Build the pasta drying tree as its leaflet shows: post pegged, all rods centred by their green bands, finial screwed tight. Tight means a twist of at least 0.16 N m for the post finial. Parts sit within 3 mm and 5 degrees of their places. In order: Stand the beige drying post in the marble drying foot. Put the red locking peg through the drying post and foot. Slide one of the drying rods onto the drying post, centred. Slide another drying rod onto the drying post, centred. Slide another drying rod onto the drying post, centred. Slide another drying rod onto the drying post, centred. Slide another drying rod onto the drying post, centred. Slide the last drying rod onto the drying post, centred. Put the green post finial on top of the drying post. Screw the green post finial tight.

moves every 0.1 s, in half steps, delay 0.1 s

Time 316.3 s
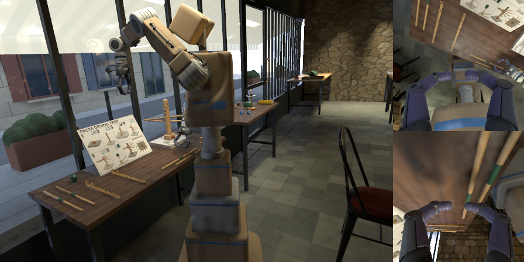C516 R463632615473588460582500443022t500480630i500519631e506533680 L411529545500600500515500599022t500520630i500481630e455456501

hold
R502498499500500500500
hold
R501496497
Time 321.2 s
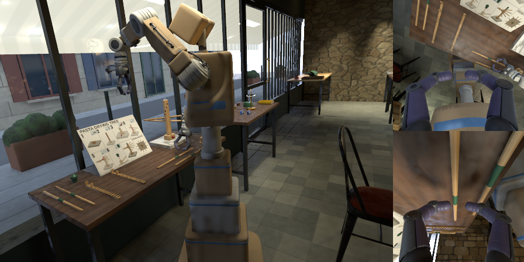C516 R463634614473588460583500444024t500479630i500519631e505536678 L411529545500600500515500599022t500520630i500481630e455456501

R496512500t500502500i500499500
R492524502t500502499i500495498
R492528502t500502500i500501500
R495526503
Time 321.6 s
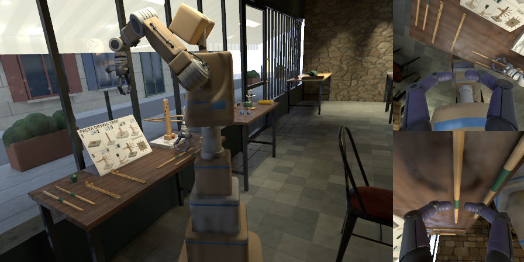C516 R462638615473588460583500444020t500480630i500517630e504537677 L411529545500600500515500599022t500520630i500481630e455456501

R497522502
R498518501e489510492
R501516497e489508492
R501512497501502502500e494508494
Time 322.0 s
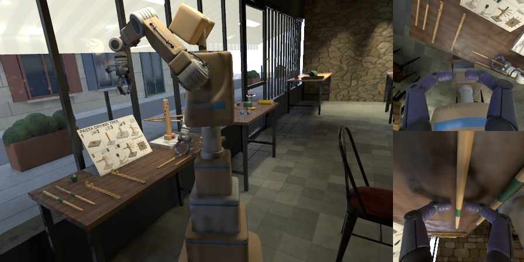C516 R461643615473588460583500444022t500480630i500519630e502541675 L411529545500600500515500599022t500520630i500481630e455456501

R502506499
hold
Rt500500501
Ri500501502
Rt500504501i500496501
hold
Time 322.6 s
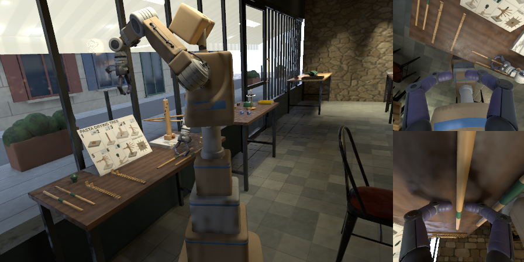C516 R460644615472588460582500443021t500481629i500519630e502541675 L411529545500600500515500599022t500520630i500481630e455456501

hold
Rt500503501i500496501
Ri500496501
R503502498t500502501i500496501
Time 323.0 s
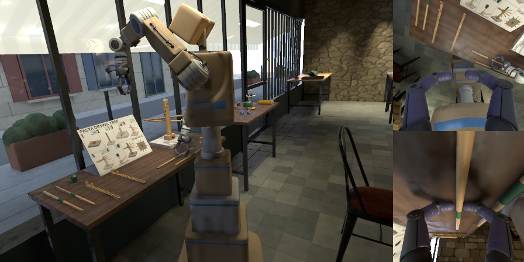C516 R460644615472588460582500443013t500485629i500515630e502541675 L411529545500600500515500599022t500520630i500481630e455456501

Rt500503501i500496501
Rt500498501i500500501
Rt500503498i500493496
Rt500508495i500485491
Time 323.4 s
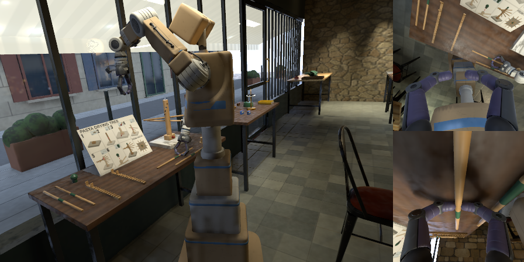C516 R460644615472588460582500443009t500487629i500512630e502541675 L411529545500600500515500599022t500520630i500481630e455456501

Rt500513492i500480487
Rt500512493i500482488
Rt500513493i500481488
Ri500480488
hold
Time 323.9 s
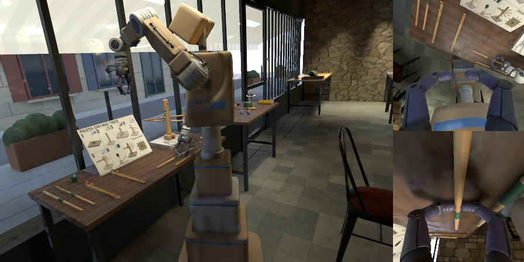C516 R460644615472588460582500443007t500488628i500511629e502541675 L411529545500600500515500599022t500520630i500481630e455456501

R503500498
R503488498
R505470502
R517444514t500511493i500482488
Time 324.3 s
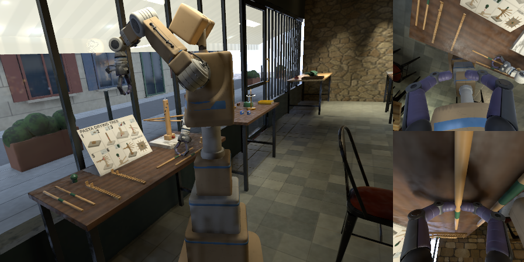C516 R461643615473588461582500443006t500488629i500511630e502541675 L411529545500600500515500599022t500520630i500481630e455456501

R534428531t500508495i500487492
R544422546t500506497i500490494
R552422556t500507496i500488493
R550422561t500509495i500486491
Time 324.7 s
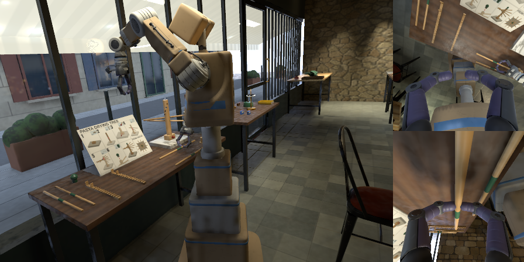C516 R467630622472588461582501443006t500488629i500510630e511529681 L411529545500600500515500599022t500520630i500481630e455456501

R546422566t500510493i500484489
R545424569t500512493i500482488
R544426569500500500500t500513492i500480486
R544426574501502502500
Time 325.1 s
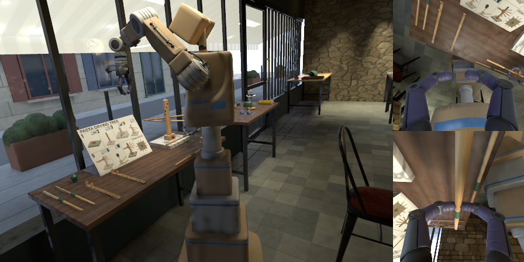C516 R478611638472588461582501443006t500488629i500510630e534506683 L411529545500600500515500599022t500520630i500481630e454456501

R540428576502504503500t500514491i500478485e577436470
R540430579505504504500
R538432580506504506500
R536432585504506507500
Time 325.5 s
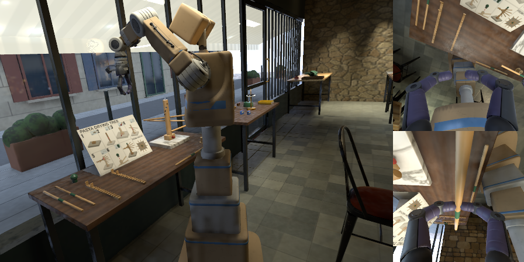C516 R487596656468588465580505441006t500488629i500511630e550492675 L411529545500600500515500599022t500520630i500481630e454456501

R534436584504506507500
R531438588507508508500
R529442589507508508500
R527446593508508509500
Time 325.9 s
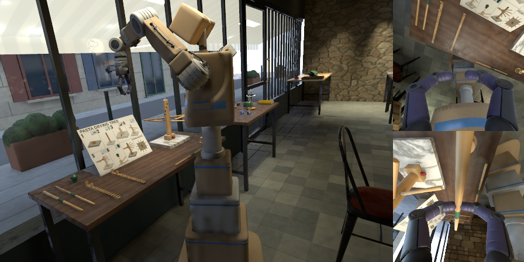C516 R493584672463588470577511437006t500488629i500510630e556485669 L411529545500600500515500599022t500520630i500481630e454456501

R522450593508508509500e505494493
R519458595509510508500e497500502
R514466598509510508500e488506511
R506478600510510510500
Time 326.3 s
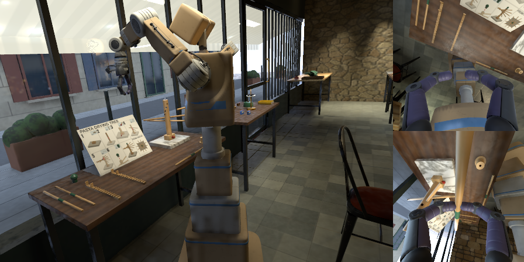C516 R498573697454586479571521433006t500488629i500510630e556482668 L411529545500600500515500599022t500520630i500481630e454456501

R499492604510510510500
R488512601510510510500
R478534591509510508500
R466554579508508507500
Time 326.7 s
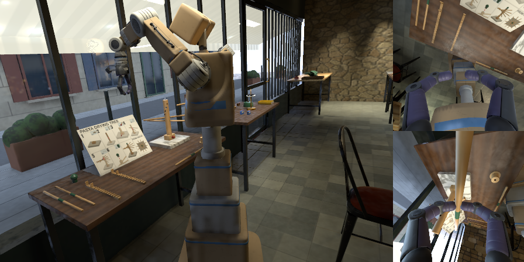C516 R497573717447584486565530430006t500488629i500510630e551488673 L411529545500600500515500599022t500520630i500481630e454456501

R461568561
R464564541
R473548522503502501500
R486524508
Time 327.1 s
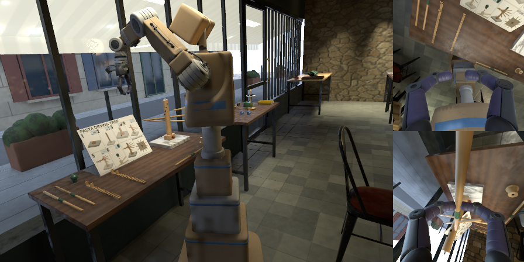C516 R489586732444582490562533429006t500488629i500510630e538503682 L411529545500600500515500599022t500520630i500481630e454456501

hold
Rt500512492i500480486
R500496496t500509495i500485490
R497496495502500499500t500506497i500489493
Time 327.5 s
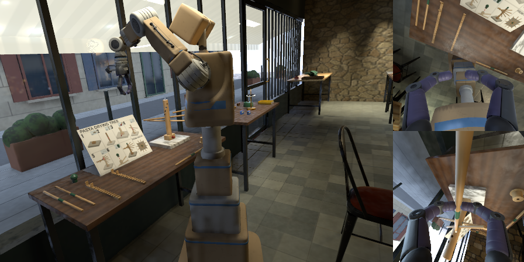C516 R487589734444582491561534429006t500488629i500510630e535506682 L411529545500600500515500599022t500520630i500481630e454456500

R491492489503500498500
R486488483
R487486482501500497500
R487490482501498497500
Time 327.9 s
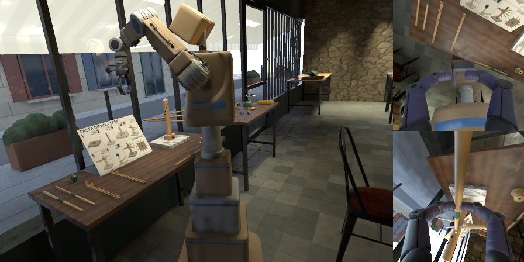C516 R485589732445583492562535429006t500488630i500510630e537504682 L411529545500600500515500599022t500520630i500481630e454456501

R487492485
R487494485
R488496484
R487496485
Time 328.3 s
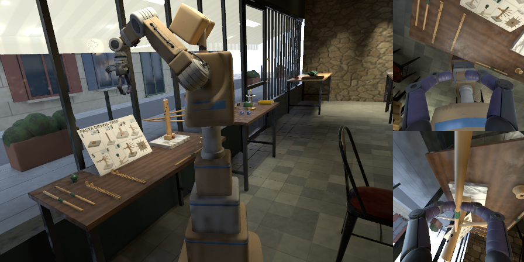C516 R482588729446584492563534430006t500488630i500510630e537502682 L411529545500600500515500599022t500520630i500481630e454456501

R486496483
R487496485
R493496488
hold
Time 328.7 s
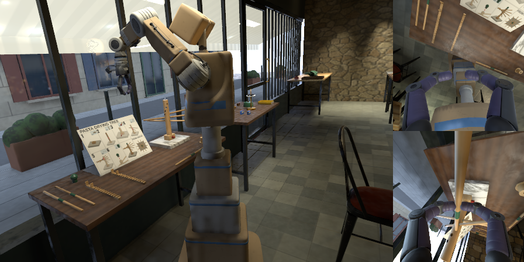C516 R478588726446584492563534430006t500488630i500510630e538501681 L411529545500600500515500599022t500520630i500481630e454456501

hold
hold
hold
R489496488
R475496475
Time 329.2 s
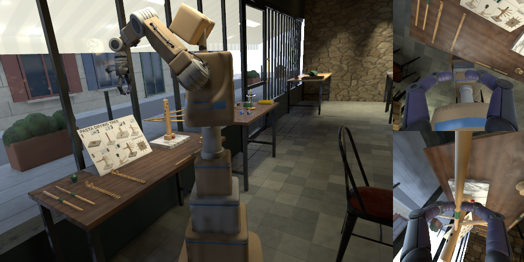C516 R478588726446584492563534430006t500488630i500510630e538501681 L411529545500600500515500599022t500520630i500481630e454456501

R460496461
R449496451
R446496448
R446496448
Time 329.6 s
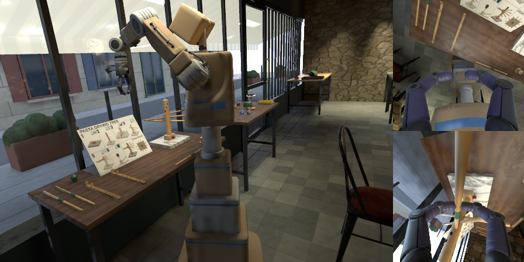C516 R468588717446584492563534430006t500488630i500510630e538501681 L411529545500600500515500599022t500520630i500481630e454456501

R446496448
R442496446
R443496447
R446496450
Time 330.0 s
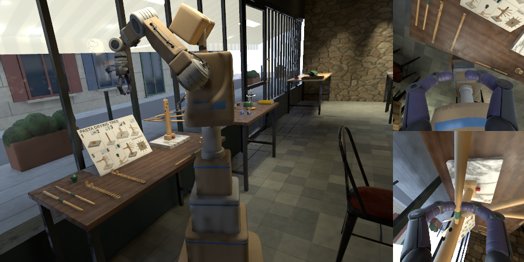C516 R456588707446584492563534430006t500488630i500510630e536502682 L411529545500600500515500599022t500520630i500481630e455456501

R454496455
R461494463
R474496474
R482496480
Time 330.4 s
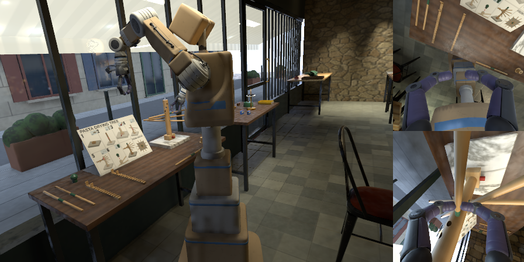C516 R446588698446584492563534430006t500488630i500510630e531505683 L411529545500600500515500599022t500520630i500481630e455456501

R491496489
hold
hold
hold
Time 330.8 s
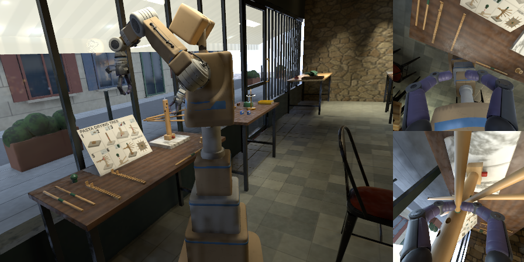C516 R443588696446584492563534430006t500488630i500510630e530506684 L411529545500600500515500599022t500520630i500481630e455456501

Rt500503498i500494497
Rt500500499i500499500
Rt500498500i500502500
Rt500496500i500504500
Rt500492501i500508499
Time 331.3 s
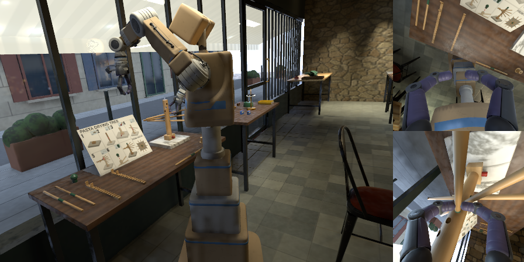C516 R443588696446584492563534430010t500485630i500512631e530506684 L411529545500600500515500599022t500520630i500481630e455456501

Rt500494500i500508499
Rt500497500i500505500
hold
hold
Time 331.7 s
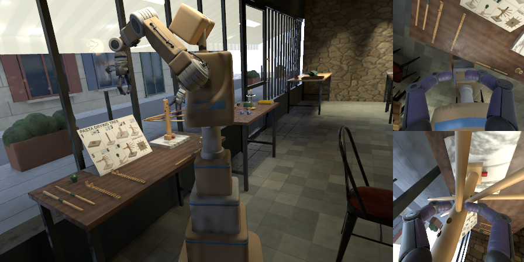C516 R443588696446584492563534430023t500480630i500519630e530506684 L411529545500600500515500599022t500520630i500481630e455456501

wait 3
R513486502
R524474510
R539456517e528486493
R553442521
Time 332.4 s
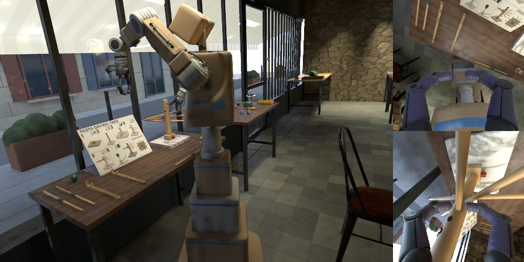C516 R446584698446584492563534430023t500480630i500519630e534503683 L411529545500600500515500599022t500520630i500481630e455456501

R569436509
R582432495
R586430481500500500500
R582434474
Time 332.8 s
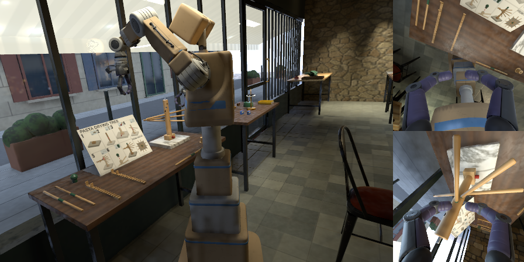C516 R459572700445584493562535430023t500480630i500519630e545497678 L411529545500600500515500599022t500520630i500481630e454456501

R564446480
R546458488e532486475
R524476493
R507490496
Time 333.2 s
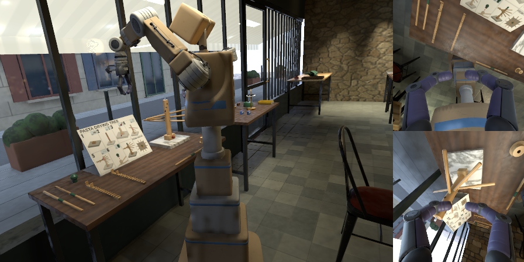C516 R474561696445583493562535430023t500480630i500519630e558490670 L411529545500600500515500599022t500520630i500481630e454456501

hold
hold
hold
hold
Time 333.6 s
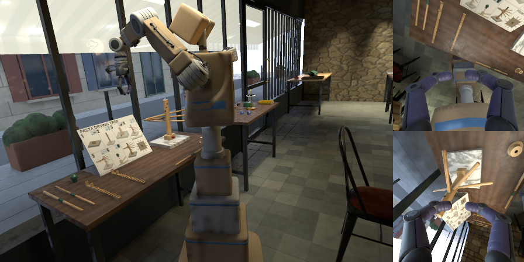C516 R474560696446584492562534430023t500480630i500519630e559490669 L411529545500600500515500599022t500520630i500481630e454456501

hold
R503496498
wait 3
B500500498
B500500492
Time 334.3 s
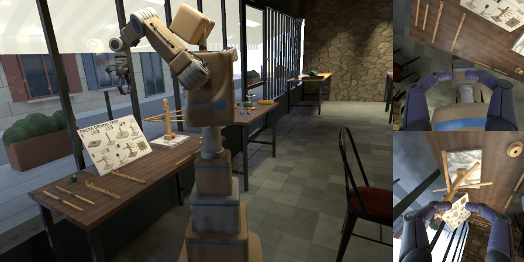C516 R475560696446584492562534430023t500480630i500519630e559490669 L411529545500600500515500599022t500520630i500481630e454456501

B500500483
B500500475
B500500467
B500500458
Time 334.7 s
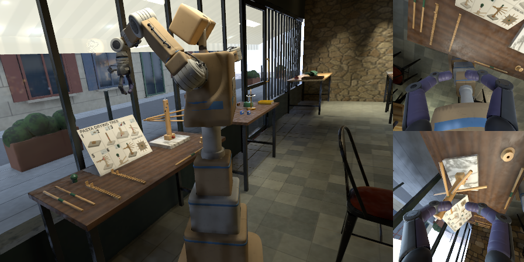C516 R484560698445584496558534426023t500480630i500519630e565490667 L411529551500600500521500598022t500520630i500481630e453456504

B500500450
B500500444
B500500438
B499500433
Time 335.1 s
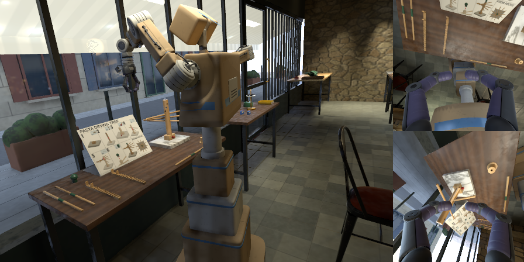C516 R509560700445584504546534418023t500480630i500519630e583490658 L414529567500600500536500593022t500520630i500481630e448456513

B499500427
B500500425
B500500421
B500500419
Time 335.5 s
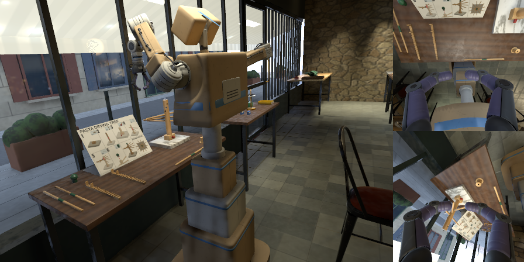C516 R550560696448584518523534409023t500480630i500519630e613490633 L424529591500600500559500581022t500520630i500481630e442456532

B500501420
B499501420
B499500420
B500500425
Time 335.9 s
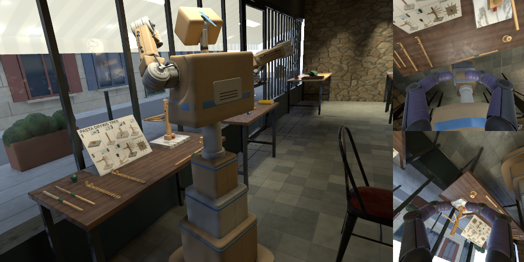C516 R587560682454584531500534406023t500480630i500519630e632490606 L439529611500600500577500564022t500520630i500481630e442456549

B500500427
B500500431
B500500435
B500500442
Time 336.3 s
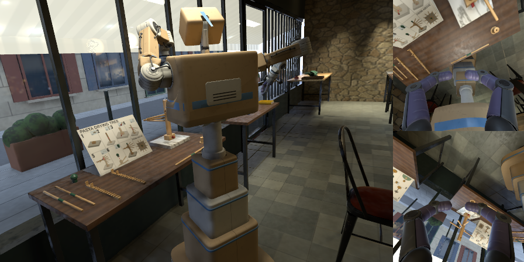C516 R615560663462584540480534408023t500480630i500519630e643490579 L456529626500600500589500546022t500520630i500481630e446456564

B500500449
B500500455
B500500462
B500500471
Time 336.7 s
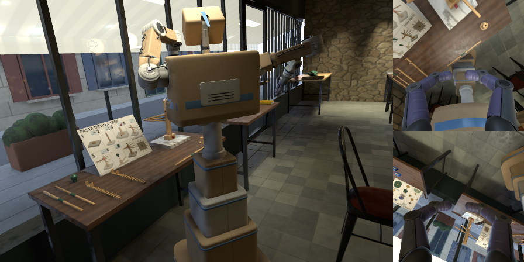C516 R630560649467584544469534411023t500480630i500519630e647490564 L467529632500600500594500534022t500520630i500481630e449456572

B500500481
B500500490
hold
hold
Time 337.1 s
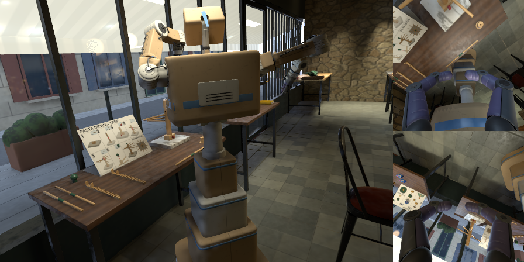C516 R635560643469584546464534413023t500480630i500519630e648490555 L471529634500600500596500529022t500520630i500481630e451456576

L484516493500492500500
L467536486497484499500
L447556479496474497500
L431568472496464497500
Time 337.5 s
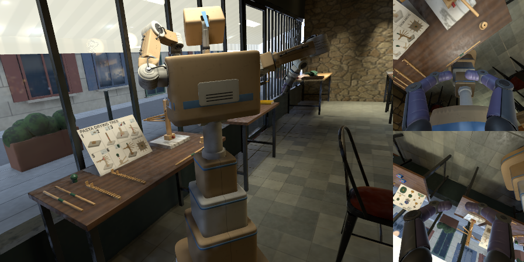C516 R635560643469584546464534413023t500480630i500519630e648490555 L467535633500600498593500537022t500520630i500481630e447457577

L425572464496458497500
L424570458496456497500
L425564453496454497500
L427560447495452496500
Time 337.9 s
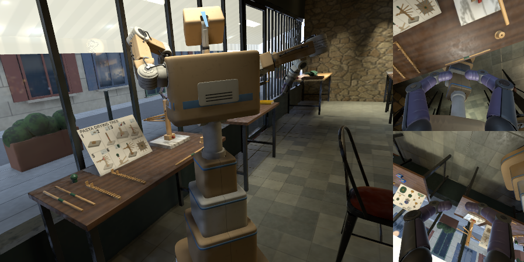C516 R635560643469584546464534413023t500480630i500519630e648490555 L448553624504600496573500569022t500520630i500481630e421464578

L428558442495450496500
L426556438495448496500e401550471
L424552435496446493500
L425550432496446493500e402560445
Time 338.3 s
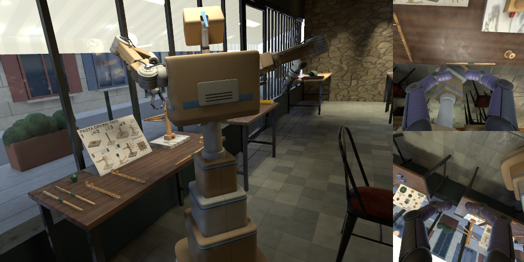C516 R635560643469584546464534413023t500480630i500519630e648490556 L435564613509599495545500589022t500520630i500481630e404471573

L428548428496446493500e412560433
L429546427497444495500e419562422
L430542425499444494500e426564406
L432538424499444494500e438558395
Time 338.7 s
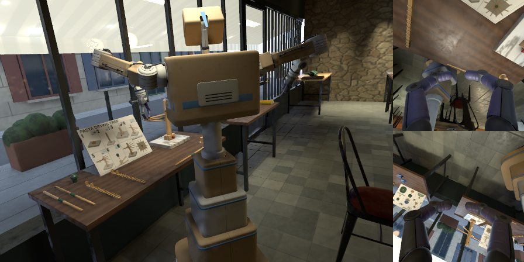C516 R635560643469584546464534413023t500480630i500519630e648490556 L419575598516599499504500600022t500520630i500481630e383484557

L434538423499446494500e453560389
L433538421501444493500e464570375
L435536422501444493500
L437534421502444495500
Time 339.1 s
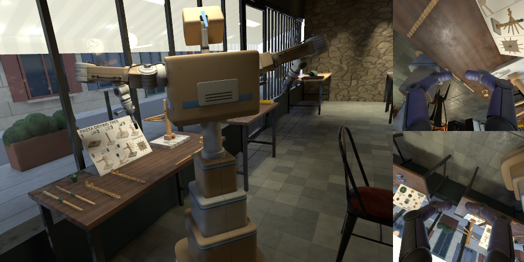C516 R635560643469584546464534413023t500480630i500519630e648490556 L402585579521597509457501590022t500520630i500481630e372502524

L439534420503444494500
L439534420503444494500
L439534420503444496500e541536385
L440534417503444496500e549512395
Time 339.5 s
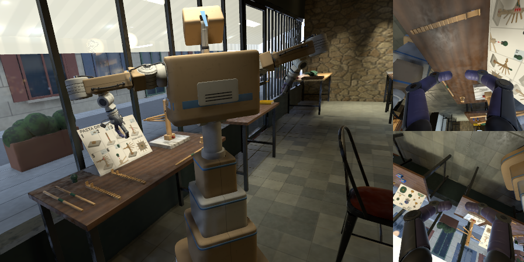C516 R635560643469584546464534413023t500480630i500519630e648490556 L389593562520596521423503564022t500520630i500481630e378515496

L439532415505444497500e555508402
L439530420505444497500e557514418
L440532419505444497500e560514427
L440534419506444499500e558520440
